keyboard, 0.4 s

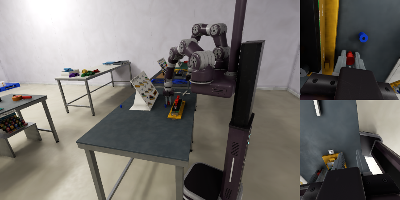R 349 446 1368, 0 100 0, 95 0 -31, 34. L 131 548 1296, -1 100 0, -95 -1 30, 22. Base. Camera 569, -3 36 93, 100 7 0

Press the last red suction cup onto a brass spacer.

L> r12 x1
